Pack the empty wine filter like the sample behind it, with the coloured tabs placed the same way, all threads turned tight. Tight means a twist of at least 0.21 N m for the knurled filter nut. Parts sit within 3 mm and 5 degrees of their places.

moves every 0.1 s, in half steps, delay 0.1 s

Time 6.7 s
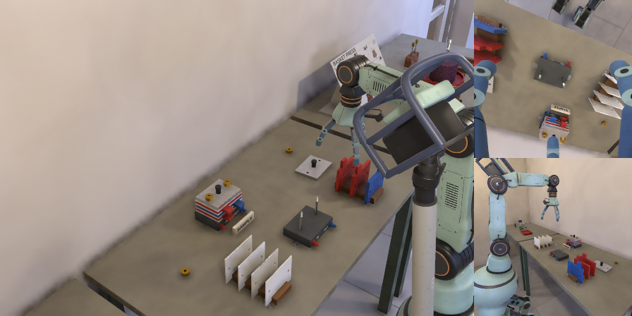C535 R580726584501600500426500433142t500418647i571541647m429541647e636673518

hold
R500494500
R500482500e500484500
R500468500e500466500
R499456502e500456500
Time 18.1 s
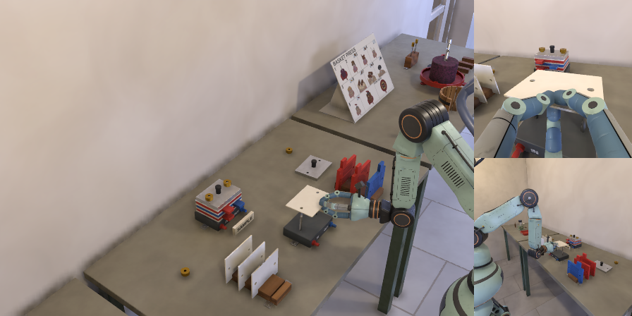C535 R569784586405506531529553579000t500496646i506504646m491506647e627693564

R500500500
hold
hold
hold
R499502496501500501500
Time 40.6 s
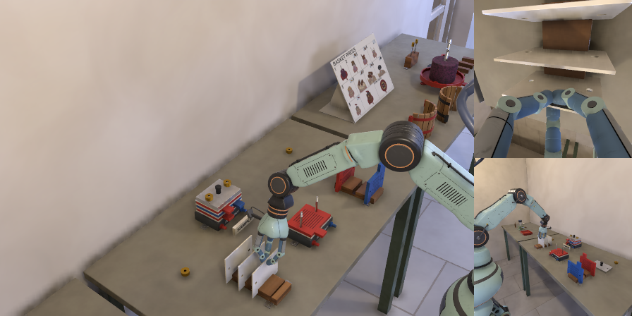C535 R519792531480594473590529533000t500493645i506502645m491505646e601686524

R500478500
R500456500
R504428501506500506500
R508408506513500510500
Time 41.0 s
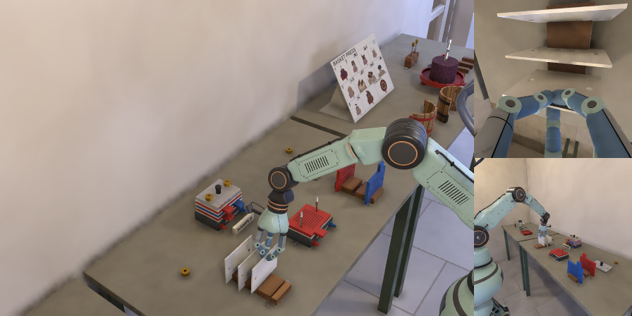C535 R518785531479594473590529533000t500493645i506502645m492505646e603684524

R521394516525498520500
R533396526536498532500
R545416535545498538500
R550440543547496538500
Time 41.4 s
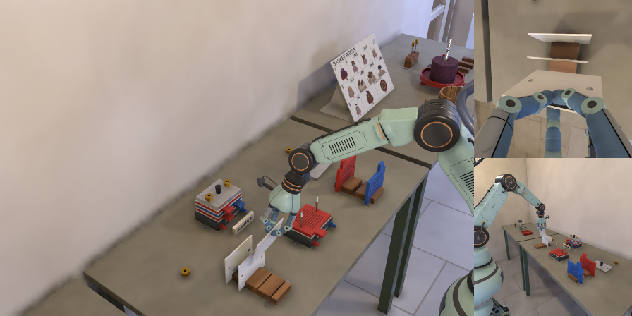C535 R524761537458591497581539543000t500493645i506502645m492505646e624662516

R553466552547494535500
R555486558546494533500
R551502553540494528500
R544512546531494520500
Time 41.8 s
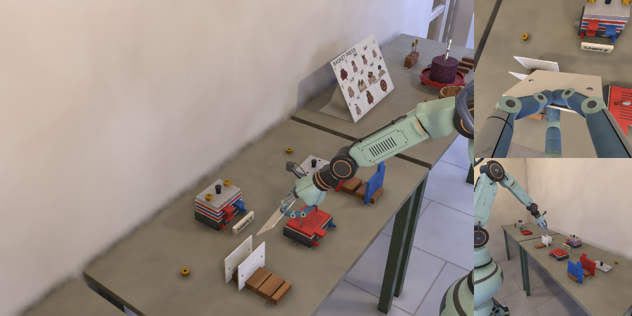C535 R534756548438576520570541559000t500493645i506502645m492505646e637655512

R540516545527494519500
R547526555526492522500
R558538566528492526500
R564548569525494529500
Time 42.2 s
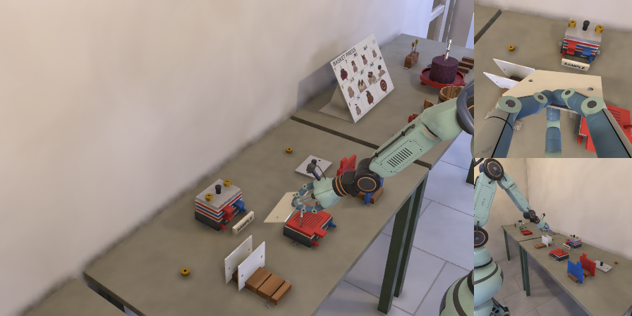C535 R544760559426560530559538571000t500493645i506502645m492505646e640654514

R564554569519494529500
R562560568514494531500
R559564568509496536500
R557566565505498540500
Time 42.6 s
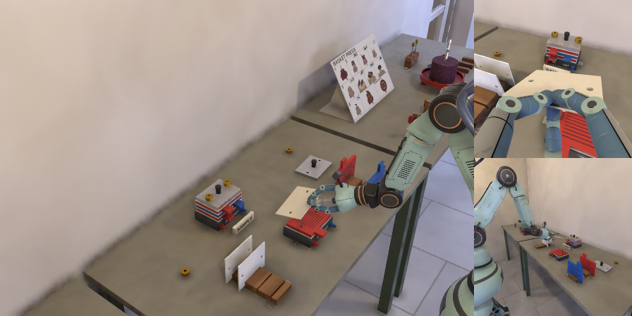C535 R558772573413537532547541578000t500493645i506502645m492505646e632663531

R555564561502498545500
R543552548501498541500
R528534532501498533500
R514518514502498520500
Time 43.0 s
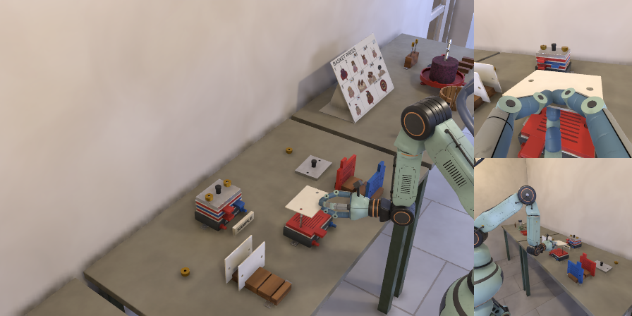C535 R568783584405510531531553579000t500493645i506502645m492505646e627687559

hold
hold
hold
R497506503501500501500
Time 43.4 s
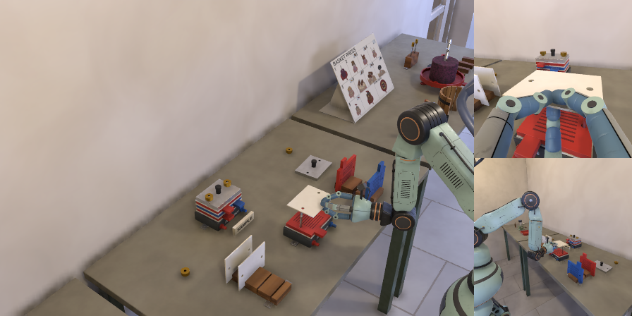C535 R569784585405504530528554580000t500493645i506502645m492505646e627694565

R497510503
R497510503499498501500
R499508501
R499510501500500500500
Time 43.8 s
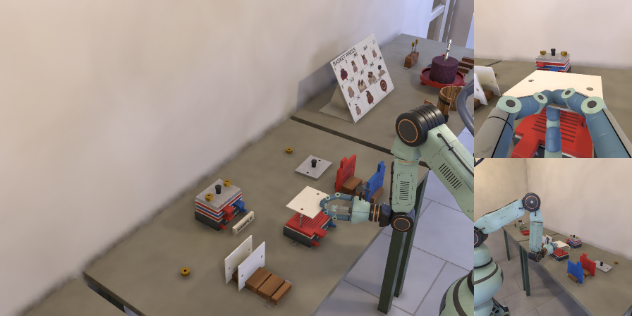C535 R569786586405503530526554580000t500493645i506502645m492505646e626696566

R500510500
R500510500497500497500
R500512500494500494500
R499510501493500490500
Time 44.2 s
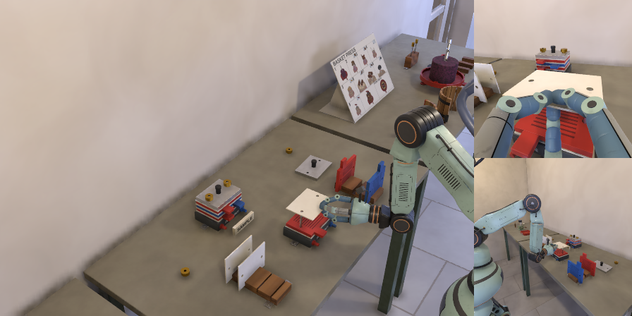C535 R569788586405505530527555579000t500493645i506502645m492505646e626698566

R499506501490500487500
R500504500
hold
hold
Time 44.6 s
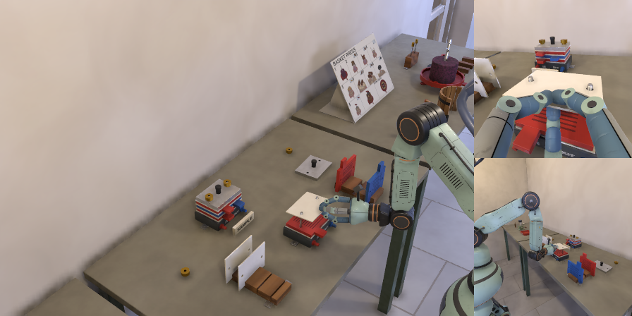C535 R568790586405512529531557576000t500493645i506502645m492505646e627695565

hold
R499506499496500493500
R497514500490500487500
R499520501485500481500
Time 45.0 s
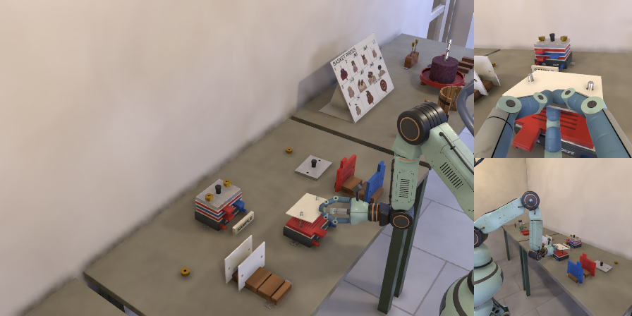C535 R568791586406516529533557575000t500493645i506502645m492505646e627694564

R499524501483500480500
R500520500485500481500
R499516501489500486500
R500508500495500491500
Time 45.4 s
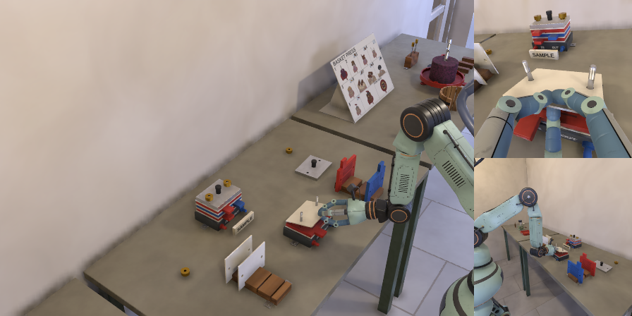C535 R568796586409533526541560568000t500493645i506502645m492505646e628689561

Rm525485481
R500500497499500499500
hold
Rt500514491i481491486m519488486
